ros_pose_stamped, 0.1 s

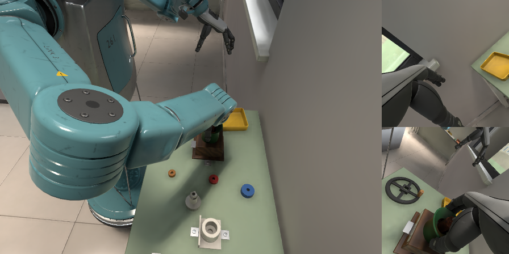R 424 -145 893, 0 1 -100, 22 98 1, 50, tips 15 13 125, 24 79 126, 7 78 126. L 422 164 985, 0 0 -100, -100 0 0, 96, tips 15 12 123, 21 -106 124, 4 -106 125. Base. Camera 386 -591 1387, -3 67 -74, 100 8 2
right_pose: {position: {x: 0.4239, y: -0.1452, z: 0.8926}, orientation: {x: -0.109, y: -0.994, z: -0.004, w: 0.002}}
right_gripper: {position: 0.0504}
right_thumb: {thumb_x: 0.0152, thumb_y: 0.0130, thumb_z: 0.1249}
right_index: {index_x: 0.0237, index_y: 0.0789, index_z: 0.1258}
right_middle: {middle_x: 0.0066, middle_y: 0.0780, middle_z: 0.1256}
left_pose: {position: {x: 0.4220, y: 0.1640, z: 0.9848}, orientation: {x: -0.707, y: 0.707, z: 0.000, w: 0.000}}
left_gripper: {position: 0.0960}
left_thumb: {thumb_x: 0.0152, thumb_y: 0.0120, thumb_z: 0.1231}
left_index: {index_x: 0.0212, index_y: -0.1057, index_z: 0.1242}
left_middle: {middle_x: 0.0041, middle_y: -0.1062, middle_z: 0.1253}
base: {forward: 0.0000, left: 0.0000, turn_left: 0.000}

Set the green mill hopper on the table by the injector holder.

right_pose: {position: {x: 0.4238, y: -0.1452, z: 0.8936}, orientation: {x: -0.109, y: -0.994, z: -0.003, w: 0.002}}
right_gripper: {position: 0.0337}
right_thumb: {thumb_x: 0.0163, thumb_y: 0.0271, thumb_z: 0.1228}
right_index: {index_x: 0.0227, index_y: 0.0702, index_z: 0.1248}
right_middle: {middle_x: 0.0066, middle_y: 0.0702, middle_z: 0.1236}
left_pose: {position: {x: 0.4222, y: 0.1642, z: 0.9848}, orientation: {x: -0.707, y: 0.707, z: 0.000, w: 0.000}}
